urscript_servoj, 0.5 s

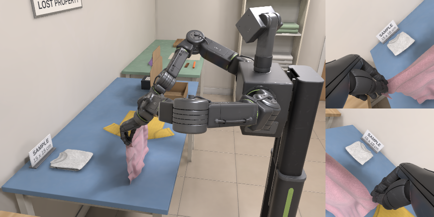R joints 116 27 -124 111 60 -59 97, 548 -73 228, 6 0 -100, 100 -1 6, 0, tips 11 36 104, 18 40 105, 3 40 106, -11 38 102, -24 40 92. L joints 112 46 -119 114 57 -59 81, 551 165 229, 5 0 -100, -100 1 -5, 0, tips 14 -37 105, 19 -46 107, 3 -37 105, -10 -38 102, -23 -40 92. Torso joints 754. Base. Camera 247 1091 821, 16 -89 -42, -98 -17 -1
servoj([2.0273, 0.4706, -2.1640, 1.9315, 1.0451, -1.0363, 1.6853]) # right
rq_move(255) # right
set_thumb([0.011, 0.036, 0.104]) # right
set_index([0.018, 0.040, 0.105]) # right
set_middle([0.003, 0.040, 0.106]) # right
set_ring([-0.011, 0.038, 0.102]) # right
set_little([-0.024, 0.040, 0.092]) # right
servoj([1.9465, 0.8057, -2.0762, 1.9962, 0.9879, -1.0298, 1.4105]) # left
rq_move(255) # left
set_thumb([0.014, -0.037, 0.105]) # left
set_index([0.019, -0.046, 0.107]) # left
set_middle([0.003, -0.037, 0.105]) # left
set_ring([-0.010, -0.038, 0.102]) # left
set_little([-0.023, -0.040, 0.092]) # left
set_torso([0.754])
set_base([0.000, 0.000, 0.0000])

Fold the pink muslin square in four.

servoj([1.9953, 0.4369, -2.1832, 1.8271, 1.0600, -0.9768, 1.6402]) # right
set_thumb([0.018, 0.069, 0.083]) # right
set_index([0.014, 0.019, 0.093]) # right
set_middle([0.005, 0.028, 0.099]) # right
set_little([-0.023, 0.040, 0.092]) # right
servoj([1.9030, 0.7650, -2.0723, 1.8958, 0.9879, -0.9844, 1.3772]) # left
set_thumb([0.018, -0.076, 0.082]) # left
set_index([0.015, -0.021, 0.094]) # left
set_middle([0.005, -0.028, 0.099]) # left
set_base([0.000, 0.000, -0.0001])
